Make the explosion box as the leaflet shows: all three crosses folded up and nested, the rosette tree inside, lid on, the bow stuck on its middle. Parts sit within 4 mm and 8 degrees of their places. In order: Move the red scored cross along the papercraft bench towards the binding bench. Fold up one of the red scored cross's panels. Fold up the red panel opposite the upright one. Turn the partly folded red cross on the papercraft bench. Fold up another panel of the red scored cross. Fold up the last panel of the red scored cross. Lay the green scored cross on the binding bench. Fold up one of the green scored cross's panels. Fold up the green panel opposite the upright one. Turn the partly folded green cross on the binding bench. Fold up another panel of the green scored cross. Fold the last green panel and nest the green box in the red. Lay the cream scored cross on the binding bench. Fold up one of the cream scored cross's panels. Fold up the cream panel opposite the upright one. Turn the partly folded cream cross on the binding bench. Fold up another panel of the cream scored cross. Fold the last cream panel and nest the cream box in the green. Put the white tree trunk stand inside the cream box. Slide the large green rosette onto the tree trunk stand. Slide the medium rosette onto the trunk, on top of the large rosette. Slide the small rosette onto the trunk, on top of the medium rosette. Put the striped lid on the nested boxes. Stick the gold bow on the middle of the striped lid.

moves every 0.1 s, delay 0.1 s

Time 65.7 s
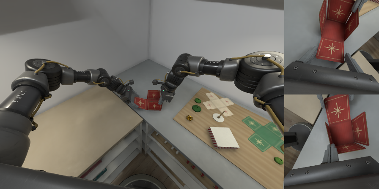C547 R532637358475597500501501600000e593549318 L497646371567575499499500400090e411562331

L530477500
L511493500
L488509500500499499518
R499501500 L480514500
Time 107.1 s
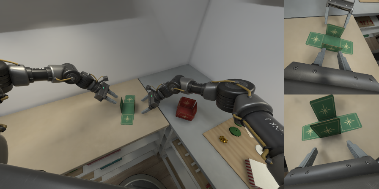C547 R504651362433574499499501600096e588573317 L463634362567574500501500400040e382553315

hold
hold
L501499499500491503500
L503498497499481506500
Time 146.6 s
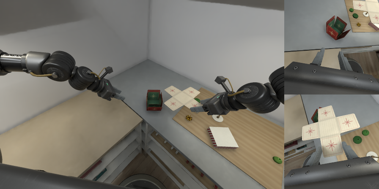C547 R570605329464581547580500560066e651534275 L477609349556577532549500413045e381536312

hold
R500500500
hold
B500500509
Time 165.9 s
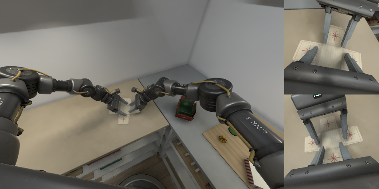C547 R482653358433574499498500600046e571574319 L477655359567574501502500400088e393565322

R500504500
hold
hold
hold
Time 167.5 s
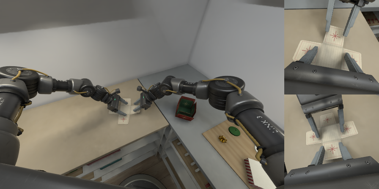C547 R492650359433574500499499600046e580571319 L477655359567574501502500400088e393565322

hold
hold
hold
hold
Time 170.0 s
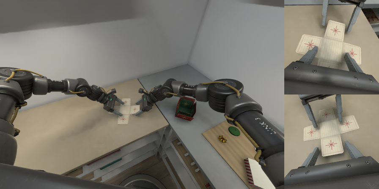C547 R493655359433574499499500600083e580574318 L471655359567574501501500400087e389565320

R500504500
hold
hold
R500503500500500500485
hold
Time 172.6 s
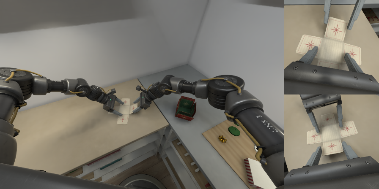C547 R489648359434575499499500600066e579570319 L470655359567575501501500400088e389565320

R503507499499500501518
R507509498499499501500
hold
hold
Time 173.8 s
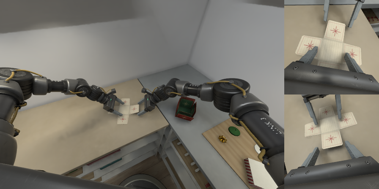C547 R497653358433574499499500600084e585573318 L470655359567574501501500400088e389565320

hold
R509504502
R515508502500499500462
R514508502
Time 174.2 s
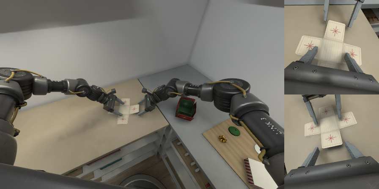C547 R499654359433574499499500600084e585573318 L470655359567574501501500400088e389565320

hold
hold
R500500500
hold
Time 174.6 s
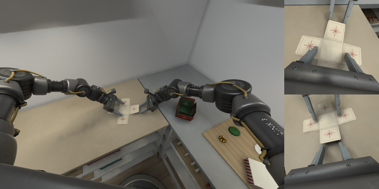C547 R501655359433574499498500600046e587574318 L470655359567574501501500400088e389565320

hold
R496500501
R492500501
R489497500
R491493500
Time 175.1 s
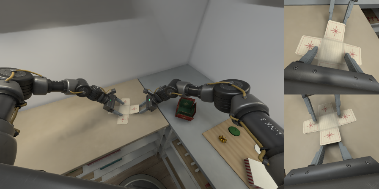C547 R500655359433574499498500600046e586574318 L470655359567574501501500400088e389565320

R491489500
R489487500
R483485500
R479484501
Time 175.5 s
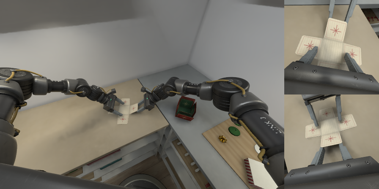C547 R496651359433574499498500600046e584572318 L470655359567574501501500400088e389565320

R475490500
R473496500
R472502500
R474504501
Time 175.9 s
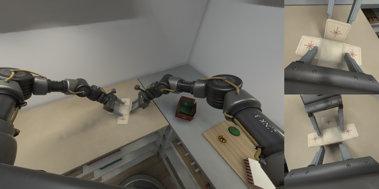C547 R486648358433574499498500600046e577570319 L470655359567574501501500400088e389565320

R476507500
R479508500
R483510500
R488512501
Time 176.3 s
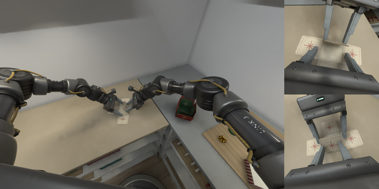C547 R477650358433574498498500600046e568572319 L470655359567574501501500400088e389565320

R493513500
R497514500
R499509500
hold
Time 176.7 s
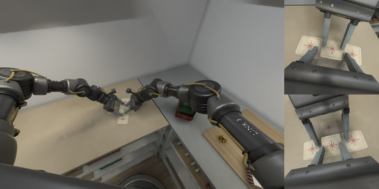C547 R475654358433574499498500600046e563575318 L470655359567574501501500400088e389565320

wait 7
R501502501
R505495501
R511488501
R520485501
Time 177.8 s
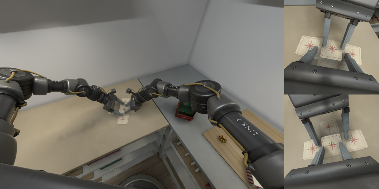C547 R476654358433574499498500600046e564576318 L471655359567574501501500400088e389565320

R526489500
R526496500
R521500501500500500540
R512502501500500500540
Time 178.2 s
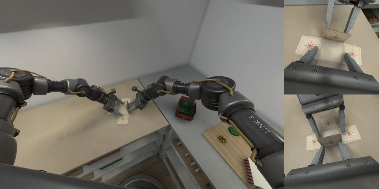C547 R484650358433574499498500600046e573572319 L470655359567574501501500400088e389565320

R505502501500500500540
R501501500
hold
hold
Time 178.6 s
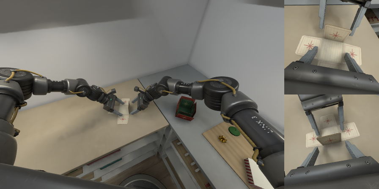C547 R487650358433574499498500600087e576572319 L470655359567574501501500400088e389565320

R498501500 L499502500
R486503500 L495497500
R473507500 L488491499500499500497
R469510500 L479486500
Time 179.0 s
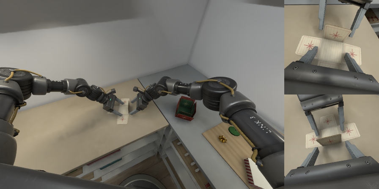C547 R483651358433574499498500600087e574572319 L469654359567575501501500400088e388565319

R476512499 L471486499500499500500
R488511499500500500500 L463494499e482490488
R496510500 L462501499
L473504500
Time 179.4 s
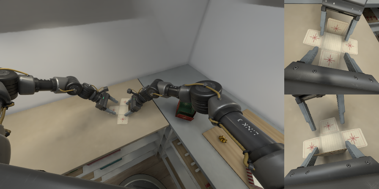C547 R476655358433574499498500600087e564576318 L458651358567574502502500400085e382561315

L488502501
hold
L500501501
hold
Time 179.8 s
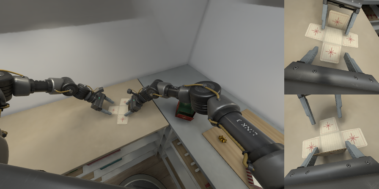C547 R476655358433574499498500600087e564576318 L453652358567574502502500400085e379560313

L499503500
L498507500
L498511500
L499511501
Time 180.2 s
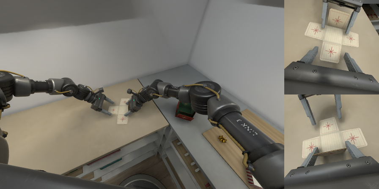C547 R476655358433574499498500600087e564576318 L452653358567574502502500400085e379561313

L500508501
L500504501
hold
L500501500500500500470
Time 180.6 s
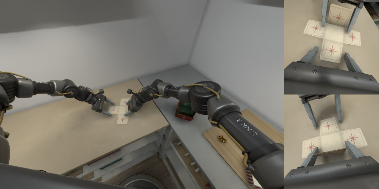C547 R476655359433574499498500600087e564576318 L452655358567574502502500400084e380563313

hold
hold
hold
L500500501
L500497501
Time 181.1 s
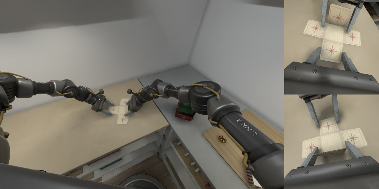C547 R476655358433574499498500600087e564576318 L452655358567574502502500400066e380563313

L501493501
L502488501
L504484501
L508482501
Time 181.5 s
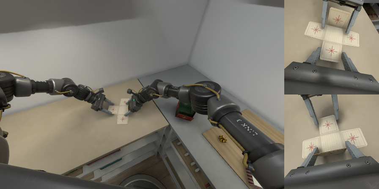C547 R476655358433574499498500600087e564576318 L453652358566575502502500400066e379561313

L513480501
L519481501
L520485501
L506497500
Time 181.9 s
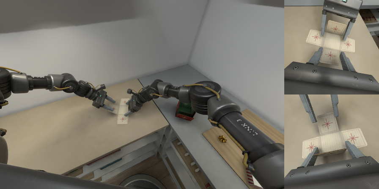C547 R476655358433574499498500600087e564576318 L458645359567575502502500400054e380558313

L493505500
L490507500
hold
hold
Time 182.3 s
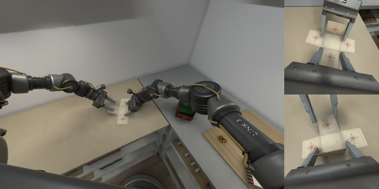C547 R476655359433574499498500600087e564576318 L457646358567574502502500400054e380558313

R501500501500500500500
hold
hold
hold
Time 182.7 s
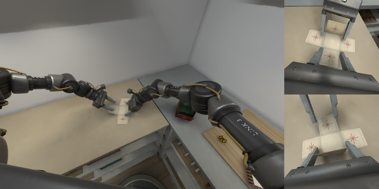C547 R476655358433574499498500600087e564576318 L457646358567574502502500400054e379558313

R500501499
L500500500500500500492
R500502499 L490500500500500501500
R500504500 L476500500500500503500
R500505500 L464499500500499505500
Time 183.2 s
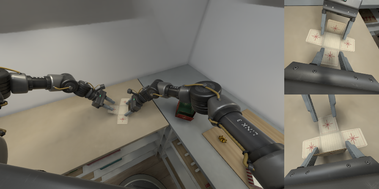C547 R476655358432574499498500600087e564576318 L455646358566575502502500400046e379558313

L461500500500500505500
L471510501499500504500
L486524501
L498528501
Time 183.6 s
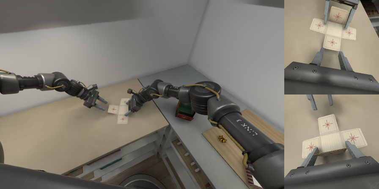C547 R476655359432574499498500600087e564577318 L442648358562579502503500400046e375556309

L502522501
L505512501
L508506500
L509500500501500499500
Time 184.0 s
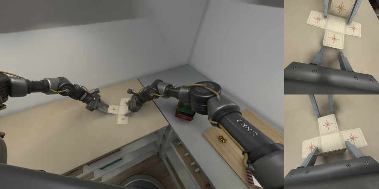C547 R476655359432574499498500600087e564577318 L443655358562579501503499400046e377560311

L508496501500500497500
L506492501500500495500
L507490501500500495500
L508489501500500496500
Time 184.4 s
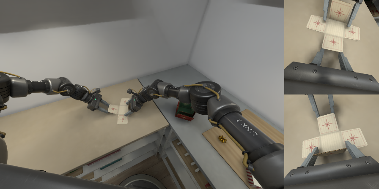C547 R476655359432573499498500600087e564577318 L446653358565576502503500400046e377561311

L510489501
L514488501
L518487500
L523490501
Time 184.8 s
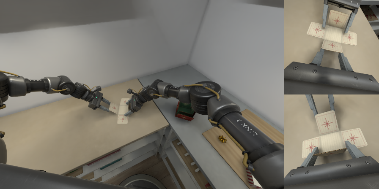C547 R476655359432574499498500600087e564577318 L451649358567574502503500400046e377560311

L527495501
L528501501e514500511
L526504501e514502511
L524506501e515504512
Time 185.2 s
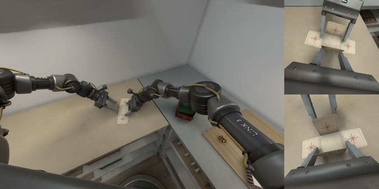C547 R476655359432573499498500600087e564577318 L460647359567574501503500400046e381559314

L522508500
L518510501
L514512501
L508513501
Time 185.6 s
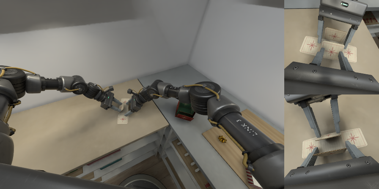C547 R476656359432573499498500600087e564577318 L468650359567574501502500400046e386562318

L504514501
L501511500
L501506500
hold
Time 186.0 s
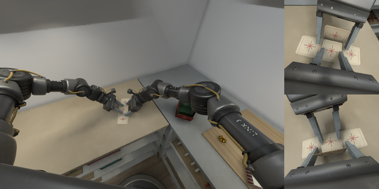C547 R476656359432573499498500600087e564577318 L470655359567574502503500400046e388565320

hold
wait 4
L496495501
L491488501
L483485501
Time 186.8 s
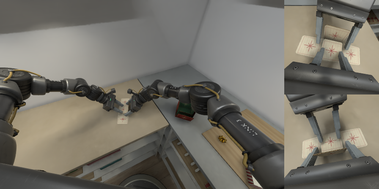C547 R476656359432573499498500600087e564577318 L469653359567574502503500400046e388565319

L477488500
L474494500
L477499501500500500494
R501501500 L482491500
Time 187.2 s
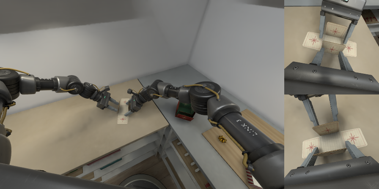C547 R476656359432573499498500600087e564577318 L461649359567574502503500400046e383561316

R504495500499499499497 L488474501
R513490500 L494466501
R523485500 L498472500
R535490499 L500485499
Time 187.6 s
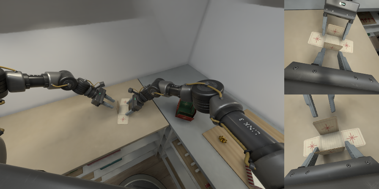C547 R479653358433574498497500600084e566575318 L457640358567574502503500400040e379556312

R541497500 L501494500
R533503501
R516502501
hold
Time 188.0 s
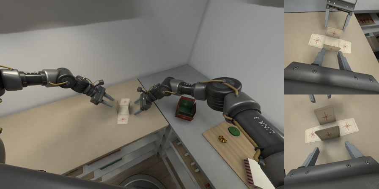C547 R491652359433574498497500600084e578573318 L456638358567575502503500400040e377554311

hold
hold
R501500500 L502499499500491503500
L503498498499480507500e492494494
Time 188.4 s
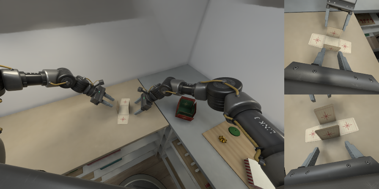C547 R492652359433574498497500600084e579573319 L457638358567575502503500400040e378554311

L504496495498469511500
L504495494496463513497
L505495494495460513500
L505496495493460513500e528482523
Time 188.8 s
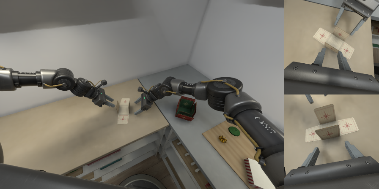C547 R492652359433574498497500600084e579572319 L458636357550583523543499410037e376552310

L505496496491459512500e541478531
L505496496489459511500e551473534
L505497495488458509500
L505499495487459508500
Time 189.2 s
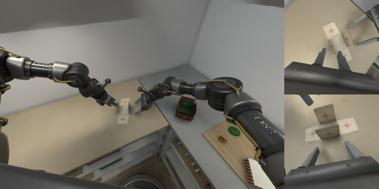C547 R492652359433574498497501600084e579572318 L460635355522592532583499445037e388544319

L505502495486458506500
L505507495485460504500
L504517496489471503500
L503523497494485501500
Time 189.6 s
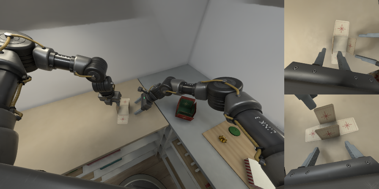C547 R492652359433574498497500600084e579572319 L462636353502598520600499495037e406539329

L501519499498495501500
L499509500500499500463
L500501500500500500500
hold
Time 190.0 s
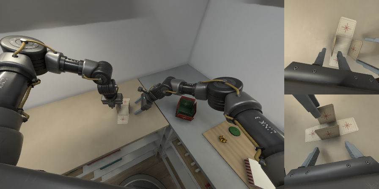C547 R492652359433574498497501600084e579572318 L462642353500598518600500503037e411544331

hold
hold
hold
L500500500500502500500
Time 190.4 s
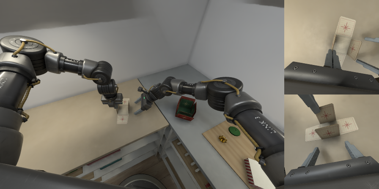C547 R492652359433574498497500600084e579572318 L462642353500598517600500503001e411544331

R503500500 L502500503500510500500
R506500501500499500500 L505500507500519500500e498495499
R510500502 L507500512500529500500
R513499502500498500500 L509500515500536500500
